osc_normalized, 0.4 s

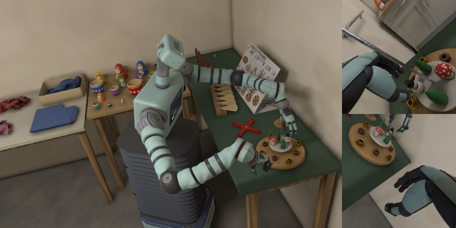R 574 -274 942, -1 0 -100, 72 70 0, 35, tips 12 15 104, 18 63 106, 4 63 105. L 666 14 930, 8 -3 -100, -63 77 -7, 37, tips 12 -14 105, 18 -64 106, 3 -64 105. Base. Camera 674 -1178 1897, -37 74 -57, 93 34 -16

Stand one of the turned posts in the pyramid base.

[0.000, 0.003, 0.001, 0.000, 0.000, 0.000, 0.13, 0.000, 0.000, 0.000, 0.000, 0.000, 0.000, 0.000, 0.000, 0.000, -0.188, 0.377, 0.139, -0.004, 0.014, 0.506, 0.06, 0.000, 0.000, 0.000, 0.000, 0.000, 0.000, 0.000, 0.000, 0.000, 0.000, 0.000, 0.000]
